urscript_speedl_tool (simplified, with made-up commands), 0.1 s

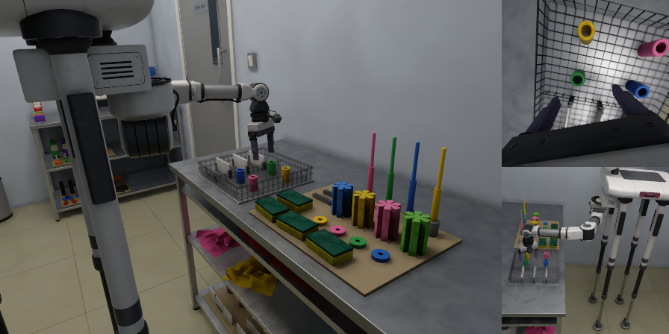R 30 378 1215, 6 100 -6, -56 -1 -83, 95. Base. Camera 471, -2 33 94, 100 5 0

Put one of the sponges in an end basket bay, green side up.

speedl(in_tool([0.122, 0.129, 0.020, 0.03, -0.07, -0.73]), a=5)
rq_move(1)
set_base([0.000, 0.000, 0.00])
